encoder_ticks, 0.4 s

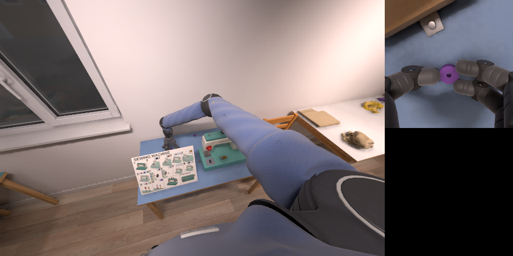R joints 75 11 -123 58 -52 4 88, 861 -89 742, 0 0 -100, 57 82 0, 19, tips 0 -23 158, 15 18 160, -15 17 160. Torso joints 925. Base. Head -20 45. Camera 136 -32 1743, 66 -24 -71, -34 -94 0
2898,2175,650,2708,1458,2095,3049,19,0,-23,158,15,18,160,-15,17,160,925,0,0,2048,1820,2559

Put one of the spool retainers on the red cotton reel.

2903,2179,654,2717,1453,2093,3052,2,0,-17,157,15,14,158,-15,13,159,925,0,0,2048,1821,2559
